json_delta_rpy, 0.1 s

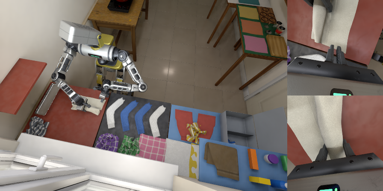R 470 -30 798, 0 0 -100, 100 6 0, 45. L 375 96 829, 37 -27 -89, -93 -5 -37, 10. Base. Camera 781 557 1980, -43 -9 -90, -24 97 2

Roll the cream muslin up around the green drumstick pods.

{"right": {"grip": 0.37}, "left": {"position": {"x": 0.4, "y": -19.2, "z": -2.4}, "rotation": {"roll": 1.9, "pitch": -1.6, "yaw": 0.9}}}
